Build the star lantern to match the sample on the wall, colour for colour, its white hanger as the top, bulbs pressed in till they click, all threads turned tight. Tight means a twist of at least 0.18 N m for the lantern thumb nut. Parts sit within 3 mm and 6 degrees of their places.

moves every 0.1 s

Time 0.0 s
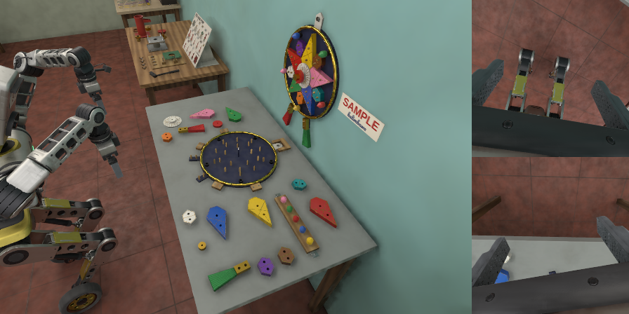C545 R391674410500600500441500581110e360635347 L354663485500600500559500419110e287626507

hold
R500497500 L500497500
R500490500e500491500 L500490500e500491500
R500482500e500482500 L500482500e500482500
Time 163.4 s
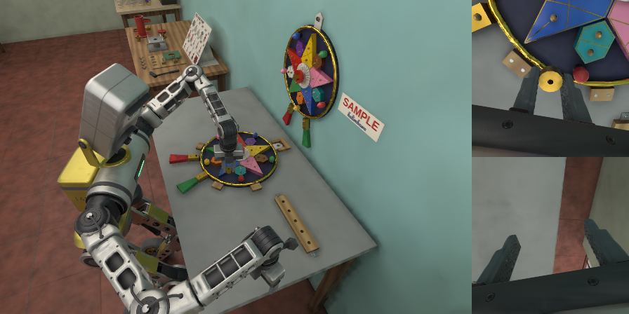C545 R518706327500600500563500422080e456665292 L491710442500600499599500516027e454637502

L519500566501479500500e474511532
L518500564501480500500e476511527
L517500559501481500500e480510520
L513500544501485500500
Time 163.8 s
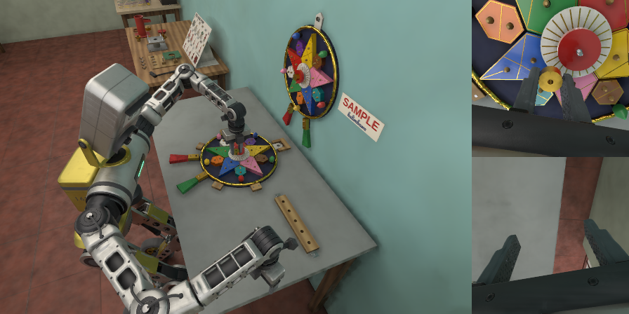C545 R518706327500600500563500422080e456665292 L499710469500600499589501545027e443642514

L509500528501491500500
L505500513501496500500
L501500504
hold
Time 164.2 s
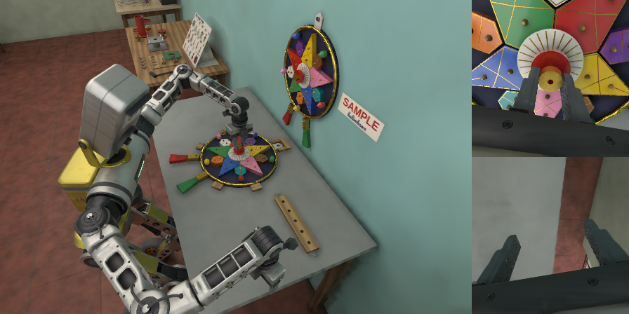C545 R518706327500600500563500422080e456665292 L501710477499600500585500552027e441643516

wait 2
L501501500
L501502499500500499500
L500504499
L500505500
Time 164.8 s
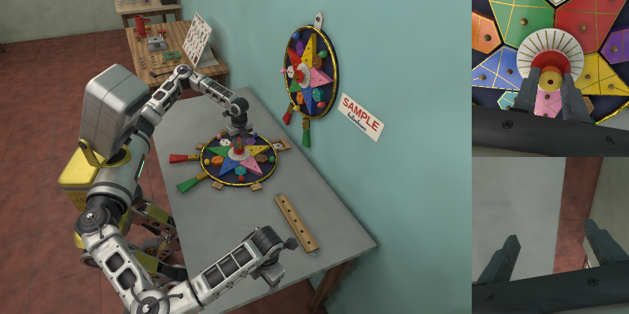C545 R518706327500600500563500422080e456665292 L501711477500600500585500552027e441644516

L500505500
L500504500
L500505500
L500505500
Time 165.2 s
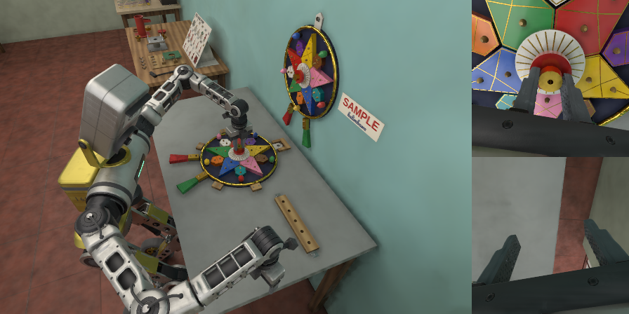C545 R518706327500600500563500422080e456665292 L501713477500600500585500552027e442644516

hold
hold
L500502500500510500500
L500501500500528500500
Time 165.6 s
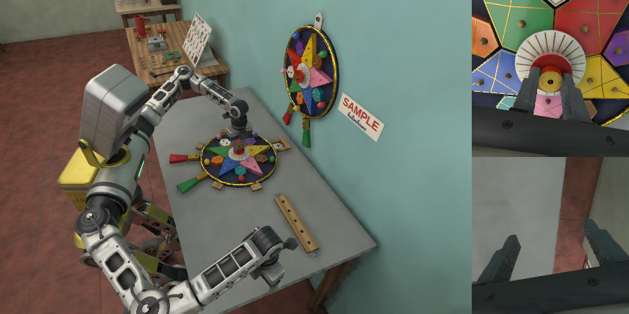C545 R517706327500600500563500422080e456665292 L501713477500600500588500548027e442645516

L500501500500542500500
L500501500500546500500
L501501500500546500500
L501501500500546500500
